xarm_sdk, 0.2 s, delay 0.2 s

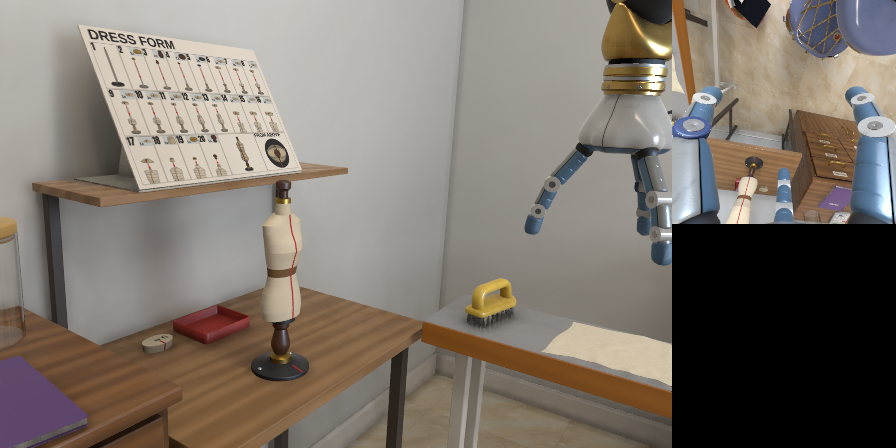R 417 -97 365, 0 0 -100, 0 100 0, 142, tips 0 -82 147, 71 41 147, -71 41 147. Base. Camera 128 508 492, 78 -59 -21, -60 -80 4
arm.set_servo_cartesian([417.1, -97.5, 365.0, -180.0, 0.0, 180.0])
arm.set_gripper_position(850)
arm.move_thumb(0.0, -81.8, 146.7)
arm.move_index(70.7, 40.8, 146.7)
arm.move_middle(-70.7, 40.8, 146.7)
base.move(0.0, 0.0, 0.0)

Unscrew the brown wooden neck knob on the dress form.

arm.set_servo_cartesian([422.8, -94.7, 367.7, -180.0, 0.0, 174.5])
arm.move_thumb(0.0, -77.8, 146.7)
arm.move_index(66.7, 38.8, 146.7)
arm.move_middle(-66.7, 38.8, 146.8)
